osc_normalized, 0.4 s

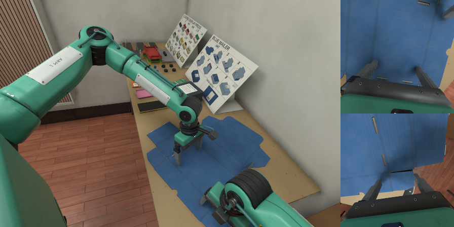R 454 -151 21, 1 6 -100, -1 -100 -6, 92. L 556 50 16, -1 -22 -98, -100 2 0, 109. Base. Camera 211 -136 573, 54 49 -68, 73 -68 8

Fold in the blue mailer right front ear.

[0.002, 0.135, 0.225, 0.000, 0.000, 0.000, -0.64, 0.000, 0.000, 0.000, 0.000, 0.000, 0.000, -1.00, 0.000, 0.000, 0.000]
